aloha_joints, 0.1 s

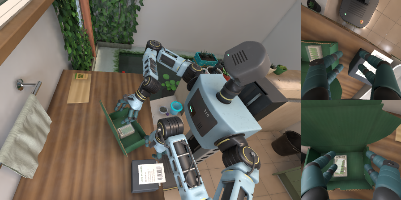R joints 96 51 -90 132 60 -74 158, 472 -88 118, 59 21 -78, 32 -95 0, 69, tips 18 -43 131, 19 42 131, -19 42 131, -19 -42 131. L joints 96 45 -79 128 101 -96 17, 349 103 127, 3 -6 -100, -39 92 -7, 37, tips 19 27 131, 19 -27 131, -19 -27 131, -19 26 131. Torso joints 596. Base. Camera 523 307 743, -27 -59 -76, -96 20 18
[1.676, 0.788, -1.378, 2.229, 1.771, -1.669, 0.290, 0.33, 0.019, 0.027, 0.131, 0.019, -0.027, 0.131, -0.019, -0.027, 0.131, -0.019, 0.026, 0.131, 1.670, 0.883, -1.571, 2.302, 1.049, -1.284, 2.749, 0.62, 0.018, -0.043, 0.131, 0.019, 0.042, 0.131, -0.019, 0.042, 0.131, -0.019, -0.042, 0.131, 0.596, 0.000, 0.000, 0.000]

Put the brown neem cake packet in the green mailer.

[1.673, 0.788, -1.381, 2.231, 1.767, -1.667, 0.290, 0.33, 0.019, 0.027, 0.131, 0.019, -0.026, 0.131, -0.019, -0.026, 0.130, -0.019, 0.026, 0.131, 1.639, 1.089, -1.571, 2.231, 1.065, -1.156, 2.548, 0.61, 0.018, -0.043, 0.131, 0.019, 0.042, 0.131, -0.019, 0.042, 0.131, -0.019, -0.043, 0.131, 0.597, 0.000, 0.000, 0.000]
